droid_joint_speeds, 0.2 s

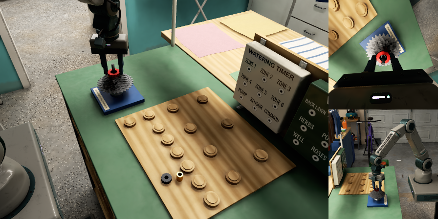R joints -27 23 5 109 -3 49 -25, 460 243 979, 0 0 -100, -86 52 0, 40. Torso joints 517. Base. Camera 230 -464 1461, 39 63 -67, 86 -51 1

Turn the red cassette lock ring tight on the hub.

[-0.33, 0.00, -0.39, 0.00, 0.19, -0.02, 1.78, 0.99, 0.000, 0.000, 0.000, 0.00]
